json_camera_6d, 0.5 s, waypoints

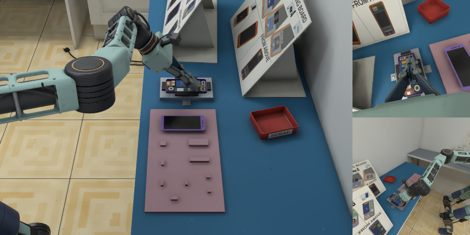R 49 -101 1312, 66 53 54, 0 71 -70, 0. Camera 1692, 0 -71 -70
{"arm": {"position": [0.049, -0.101, 1.312], "rotation": [0.753, -0.460, -0.470, -0.001, 0.714, -0.700], "gripper": 0.000}}

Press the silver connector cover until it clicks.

{"arm": {"position": [0.049, -0.101, 1.312], "rotation": [0.763, -0.456, -0.459, 0.001, 0.711, -0.704], "gripper": 0.000}}
